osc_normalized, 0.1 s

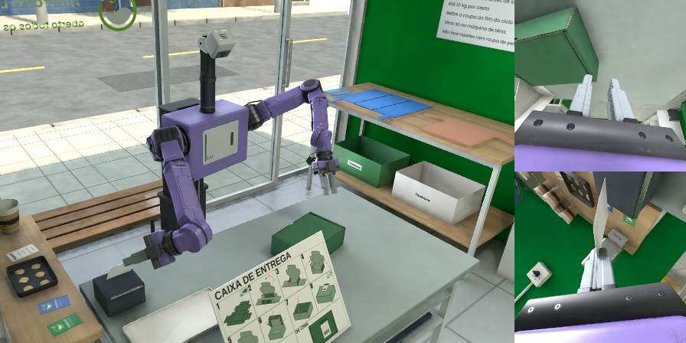R 422 -643 194, -66 -60 -45, 63 -12 -77, 0. L 561 169 168, 45 -20 -87, 41 91 0, 26. Base. Camera 1353 -1213 1001, -58 69 -44, 75 66 5

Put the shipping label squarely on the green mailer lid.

[0.000, 0.000, 0.000, 0.000, 0.000, 0.000, 1.00, 0.000, 0.000, 0.000, 0.000, 0.000, 0.000, 0.44, 0.000, 0.000, 0.000]
